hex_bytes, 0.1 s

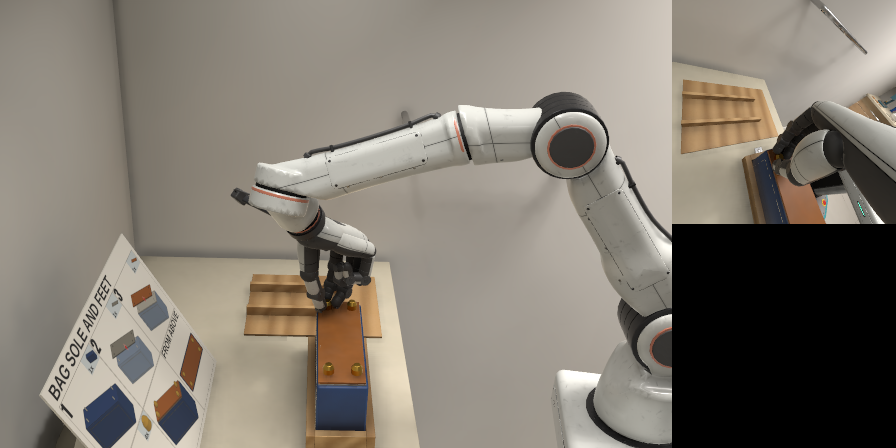R 11 722 1156, 0 100 0, 68 0 73, 8, tips 21 51 177, 34 81 178, 9 80 178, -14 57 89, -30 57 81. Base. Camera 862, 2 45 89, 100 -4 0

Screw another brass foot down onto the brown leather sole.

7F67FD7F17FA80A58DEAF8008008008028128037FF81A801800800800800800800800800800
